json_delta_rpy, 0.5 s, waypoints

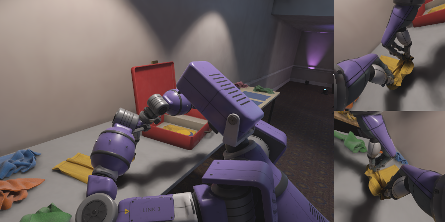R 552 -46 136, 0 0 -100, 86 51 0, 1, tips 16 38 125, 22 53 126, 8 55 126, -13 47 121. L 549 49 136, 0 0 -100, -87 49 0, 0, tips 16 -44 125, 22 -56 127, 5 -42 121, -12 -47 121. Base. Camera 57 686 604, 40 -86 -31, -89 -45 9

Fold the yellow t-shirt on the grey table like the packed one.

{"right": {"position": {"x": 26.7, "y": 0.3, "z": 12.5}, "rotation": {"roll": 0.0, "pitch": -0.1, "yaw": 0.0}, "grip": 0.00, "thumb": {"thumb_x": 5.8, "thumb_y": 47.9, "thumb_z": -29.8}, "index": {"index_x": -3.7, "index_y": -28.5, "index_z": -15.9}, "middle": {"middle_x": -3.4, "middle_y": -15.5, "middle_z": -8.2}, "ring": {"ring_x": 0.2, "ring_y": 0.4, "ring_z": 0.5}}, "left": {"position": {"x": 28.1, "y": 0.4, "z": 13.4}, "rotation": {"roll": 0.0, "pitch": -0.2, "yaw": 0.1}, "thumb": {"thumb_x": 5.8, "thumb_y": -46.8, "thumb_z": -29.9}, "index": {"index_x": -3.1, "index_y": 33.0, "index_z": -17.1}, "middle": {"middle_x": 0.5, "middle_y": 4.7, "middle_z": -2.9}, "ring": {"ring_x": 0.0, "ring_y": -0.1, "ring_z": 0.1}}}
